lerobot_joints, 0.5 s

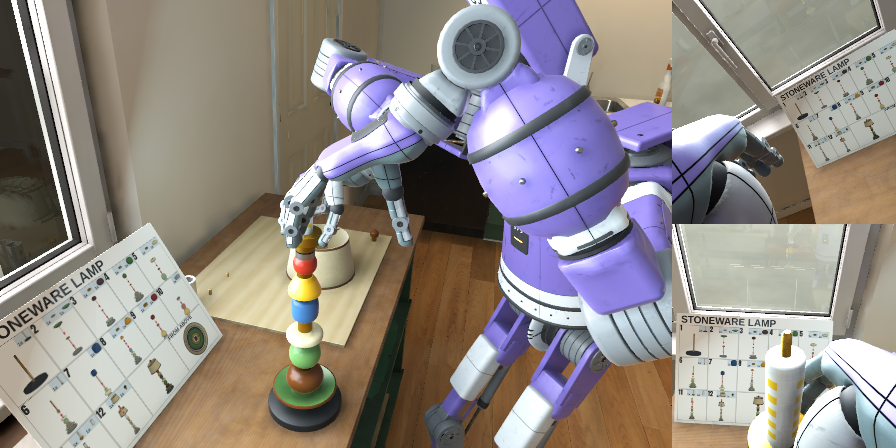R joints 127 20 -100 119 62 -98 158, 478 4 369, 39 32 -86, 63 -77 0, 52, tips 14 13 124, 24 79 125, 6 81 126, -10 42 56. L joints 94 47 -31 102 75 -105 17, 493 230 482, 0 0 -100, -91 42 0, 96, tips 15 12 123, 21 -106 124, 4 -106 125, -13 -107 122. Torso joints 493. Base. Camera 675 669 722, -31 -84 -44, -94 34 3
{"right_j1.pos": 126.9, "right_j2.pos": 19.8, "right_j3.pos": -100.1, "right_j4.pos": 119.1, "right_j5.pos": 62.2, "right_j6.pos": -98.1, "right_j7.pos": 158.4, "right_grip.pos": 54, "right_thumb_x.pos": 14.4, "right_thumb_y.pos": 13.3, "right_thumb_z.pos": 124.2, "right_index_x.pos": 23.9, "right_index_y.pos": 79.4, "right_index_z.pos": 125.2, "right_middle_x.pos": 6.3, "right_middle_y.pos": 80.5, "right_middle_z.pos": 125.5, "right_ring_x.pos": -9.8, "right_ring_y.pos": 42.1, "right_ring_z.pos": 55.9, "left_j1.pos": 94.0, "left_j2.pos": 47.3, "left_j3.pos": -30.8, "left_j4.pos": 102.3, "left_j5.pos": 74.8, "left_j6.pos": -104.7, "left_j7.pos": 16.7, "left_grip.pos": 100, "left_thumb_x.pos": 15.1, "left_thumb_y.pos": 12.0, "left_thumb_z.pos": 123.1, "left_index_x.pos": 21.1, "left_index_y.pos": -105.7, "left_index_z.pos": 124.2, "left_middle_x.pos": 4.0, "left_middle_y.pos": -106.2, "left_middle_z.pos": 125.3, "left_ring_x.pos": -12.5, "left_ring_y.pos": -106.9, "left_ring_z.pos": 121.5, "t1.pos": 492.7, "forward.pos": 0.0, "left.pos": 0.0, "turn_left.pos": 0.0}

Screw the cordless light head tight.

{"right_j1.pos": 125.6, "right_j2.pos": 41.9, "right_j3.pos": -101.9, "right_j4.pos": 120.4, "right_j5.pos": 64.0, "right_j6.pos": -52.9, "right_j7.pos": 101.2, "right_grip.pos": 61, "right_thumb_x.pos": 14.4, "right_thumb_y.pos": 9.7, "right_thumb_z.pos": 124.2, "right_index_x.pos": 23.9, "right_index_y.pos": 83.4, "right_index_z.pos": 125.2, "right_middle_x.pos": 6.3, "right_middle_y.pos": 83.4, "right_middle_z.pos": 125.5, "right_ring_x.pos": -9.8, "right_ring_y.pos": 40.9, "right_ring_z.pos": 61.2, "left_j1.pos": 94.0, "left_j2.pos": 47.3, "left_j3.pos": -30.7, "left_j4.pos": 102.2, "left_j5.pos": 74.8, "left_j6.pos": -104.7, "left_j7.pos": 16.5, "left_grip.pos": 100, "left_thumb_x.pos": 15.1, "left_thumb_y.pos": 12.0, "left_thumb_z.pos": 123.1, "left_index_x.pos": 21.1, "left_index_y.pos": -105.7, "left_index_z.pos": 124.2, "left_middle_x.pos": 4.0, "left_middle_y.pos": -106.2, "left_middle_z.pos": 125.3, "left_ring_x.pos": -12.5, "left_ring_y.pos": -106.9, "left_ring_z.pos": 121.5, "t1.pos": 492.5, "forward.pos": 0.0, "left.pos": 0.0, "turn_left.pos": 0.0}
